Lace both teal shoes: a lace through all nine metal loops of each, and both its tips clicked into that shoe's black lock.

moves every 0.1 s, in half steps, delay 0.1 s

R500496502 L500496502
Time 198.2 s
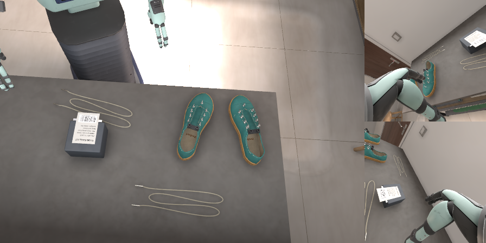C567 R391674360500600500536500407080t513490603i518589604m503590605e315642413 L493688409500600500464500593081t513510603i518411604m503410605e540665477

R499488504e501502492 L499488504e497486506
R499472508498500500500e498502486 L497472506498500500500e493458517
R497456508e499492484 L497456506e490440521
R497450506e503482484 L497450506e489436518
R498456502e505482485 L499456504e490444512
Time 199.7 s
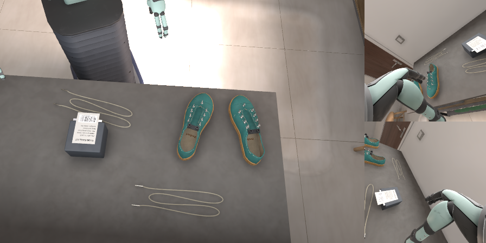C567 R391662361500600500536500407080t513490603i518589604m503590605e315639408 L493677409500600500464500593081t513510603i517411604m503417605e537646483

Li496500500m501546463
Li497500500m502529463
Lm501510477
hold
Lm500501496
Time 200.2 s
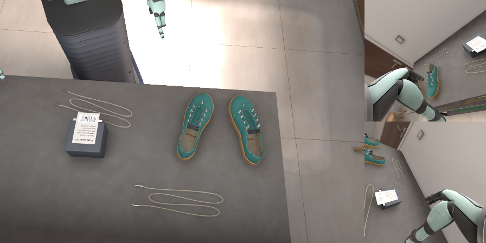C567 R391662360500600500536500407080t513490603i518589604m503590605e315639408 L493677409500600500464500593061t513510603i513411604m505463566e537646483

R500496502
Rm500497500
Ri498500500m500480498
Ri496500500m501457483
Ri496500500m502454463
Ri497500500m501471463
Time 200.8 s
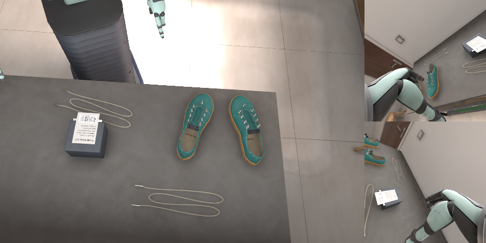C567 R391662360500600500536500407070t513490603i515589604m504556596e315639408 L493677409500600500464500593061t513511603i513411604m505463563e537646483

Rm501490478
hold
Rm500499495
hold
R502498502500500498500
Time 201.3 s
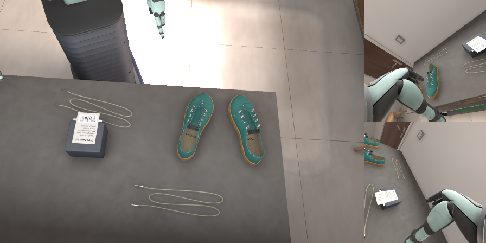C567 R391662360500600500536500407061t513489603i513589604m505537564e315639408 L493677409500600500464500593061t513511603i513411604m505463563e537646483

R509500506503502494500
R521506508506502487500
R535510510512504480500
R548514516517506472500e510506488
R561516521522508465500e513506486
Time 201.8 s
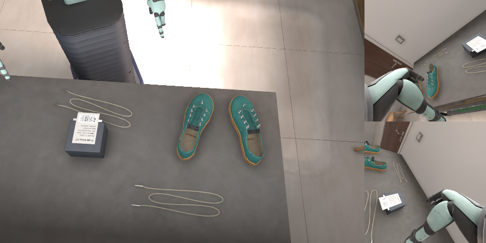C567 R398664362512599507534503406060t513489603i513589604m505537562e317641406 L493677409500600500464500593061t513511603i513411604m505463563e537646483

R571516526532512457500e513514482
R579514534541516450500e516520478
R585508539550520444500e516522478
R589502539563524440500e516526476
R588494541576528438500e519530475
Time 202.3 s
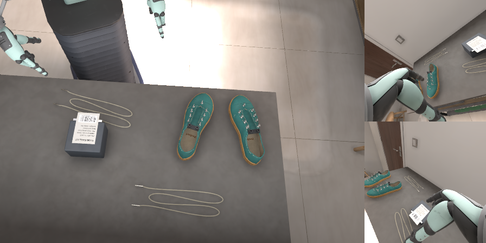C567 R420668371555575536525526407060t513489603i513589604m505537562e321645400 L493677409500600500464500593061t513511603i513411604m505463563e537646483

R585484537588534436500e519534475
R578474528602538434500e521542473
R568468516616540437500e517548474
R555468497628542439500e520550475
R542470479638542440500
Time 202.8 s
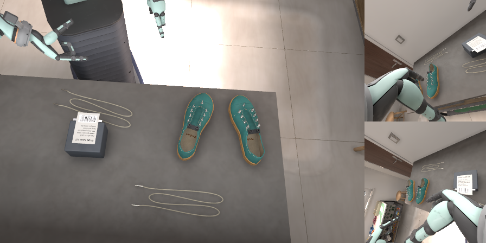C567 R443660378591487539531582453060t513489603i513589604m505537562e326656394 L493677409500600500464500593061t513511603i513411604m505463563e537646483

R526468464648540440500
R510466451656536439500
R498476441661532438500
R487498433663528438500
R479526434660526440500e512556492
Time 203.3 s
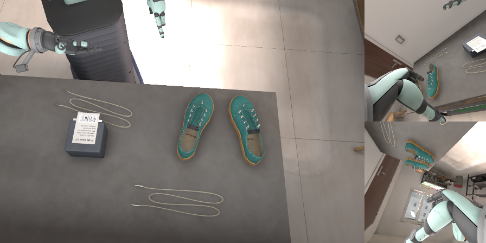C567 R448651364570446454571556542060t513489603i513589604m505537562e329666391 L493677409500600500464500593061t513511603i513411604m505463563e537646483

R474550439656528441500e513548494
R472566451648528442500e511550496
R472580465637530446500e509550497
R473586479628532451500e508546499
R473588491617534455500e508542501
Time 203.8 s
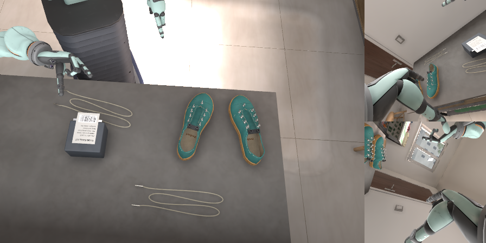C567 R439672346539537416580441511060t513489603i513589604m505537562e331682390 L493677409500600500464500593061t513511603i513411604m505463563e537646483

R475584504606534461500e508540503
R478576512593532467500e505536505
R479568517580532473500
R480558521566530481500
R484546522555524485500
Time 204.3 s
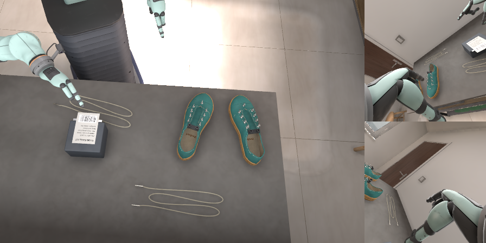C567 R433695350541583461549444433061t513489603i513589604m505537562e332691391 L493677409500600500464500593061t513511603i513411604m505463563e537646483

R487534518542520489500
R489524514530514493500
R492514511519508495500
R497504508510504500500
hold
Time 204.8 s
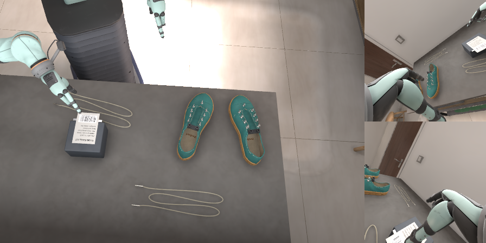C567 R431703354544588482535465413060t513489603i513589604m505537562e332693392 L493677409500600500464500593061t513511603i513411604m505463563e537646483

hold
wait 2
R498496502
R498494502
R497494504
hold
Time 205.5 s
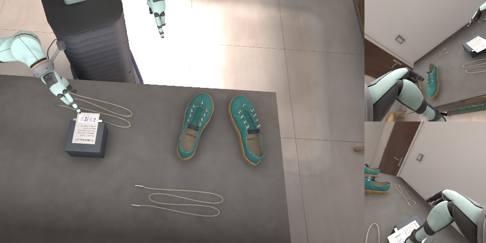C567 R431703354543589483534466412060t513489603i513589604m505537562e332693391 L493677409500600500464500593061t513511603i513411604m505463563e537646483

hold
hold
Rt500505501i500495501 L480508499500504502500t500495501i500505501
R500498502498502498500t500509500i500490499 L461522493499508504500t500491500i500510499
R500498500t500511495i500487493 L439534488499512506500t500489495i500513493
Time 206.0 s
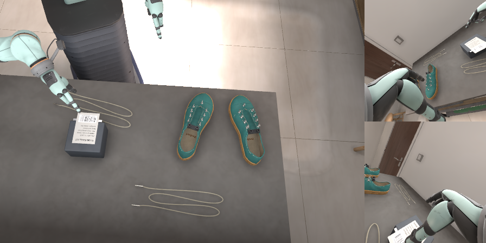C567 R431703354544588482534466412053t513494604i513583605m505537562e332693392 L489680408499600500466500594053t513506604i513417605m505463563e536647480

Rt500513489i500487487 L423544485499516508500t500487489i500513487
Rt500512488i500490489 L416550484501518508500t500488488i500510489
Rt500511491i500490494 L412552481501518508500t500489491i500510494
Rt501511495i501490498 L410552481498518510500t501489495i501510498
Rt501509498i501490499 L410554483498518510500t501491498i501510499
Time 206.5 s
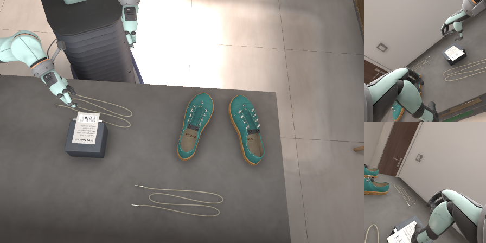C567 R431703354544588482533465412024t513513591i513563592m505537562e332693392 L466694403492600501482497598024t513487591i513437592m505463563e530653463

Rt501510500i501492500 L412554483498518510500t501490500i501508500
Rt501508500 L412552483498518510500t501492500
Ri501496500 L410554483498518510500i501505500
Rt500499500 L410554481498520510500t500501500i500502500
Rt499497499i500495498m500500499 L412554481498520510500t499503499i500505498m500500498e448570449
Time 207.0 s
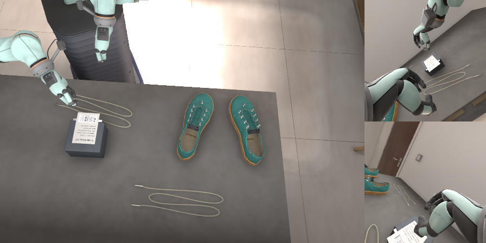C567 R431703354544588482533465412009t515524591i515555592m505537562e332693392 L441709397484599503500497600009t515476591i515446592m505463563e518666445

Rt500500499i500499500m500500501 L414554483498518510500t500500499i500501500m500500499
Rt500500499i500499500m500500501 L414556483498518510500t500500499i500501500
Rt500503499i500497499m500500499 L416560482498518510500t500497499i500503499m500500499
Rt500503500i500501500m500501500 L424568483498518512500t500497500i500499500m500500501
Rt500502500i500498499m501500500 L429574486498520512500t500498500i500502499
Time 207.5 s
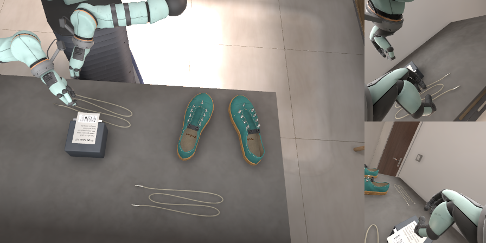C567 R430703354544588482533465412008t514524590i515552591m505536561e332693391 L419724392477597507516497599008t514476590i515448591m505464561e506680436

Rt501501501i500502501m500500501 L439578488498518510500t501499501i500499501
Rt500501500i500499500 L449578489496516510500t500499500i500501500
Rt500500501i500501501 L465564492497514508500i500499500
L478546496497510506500i500499500
L490522500
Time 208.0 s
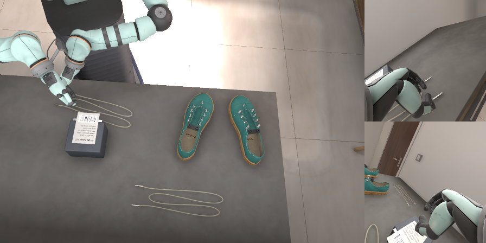C567 R430703354544588482533465412007t515525591i515553592m505536562e332693391 L404745389471595510532500595006t514474590i515447591m505464562e493700435

L500504502
Lt500500501
L502496502500500500500
hold
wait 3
R503496505 L501494504
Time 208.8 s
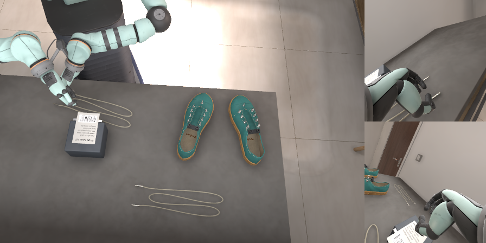C567 R430703354544588482533465412007t515525591i515553592m505537562e332693391 L404746389471595510532500595006t514474591i515447592m505464562e493701436

hold
L502496502
hold
hold
L493508505500498500500
L483520507
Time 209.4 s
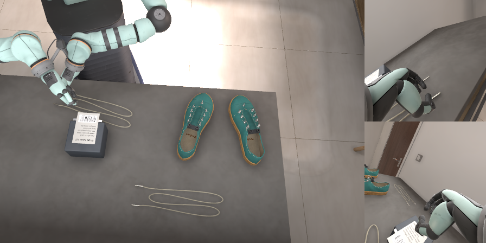C567 R431703354544588482533465412007t515525591i515553592m505537562e332693391 L403747389471595510532500595006t514474591i515447592m505464562e492701436

L481522507500498500500
L483520507
L491510505500498500500
L497500504
hold
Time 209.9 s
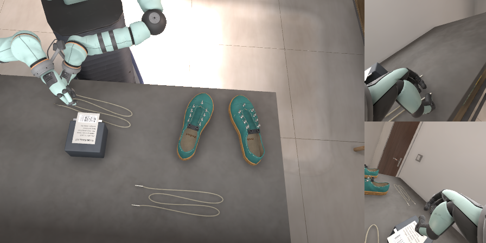C567 R431703354544588482533465412007t515525591i515553592m505537562e332693391 L399751390471595510530500595006t514474591i515447592m505464562e489705436

hold
L502498502
L502502502
L502506502
L502508502
L502508502
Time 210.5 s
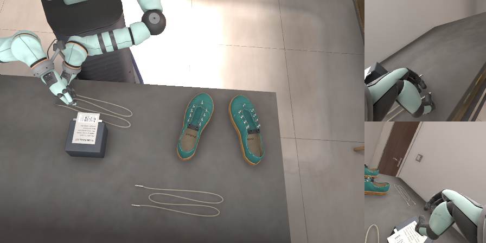C567 R431703354544588482533465412007t515525591i515553592m505537562e332693391 L399753390471595510530500595006t514474591i515447592m505464562e489706436

L502508502
L502508502
L502496502
Lt500501501
hold
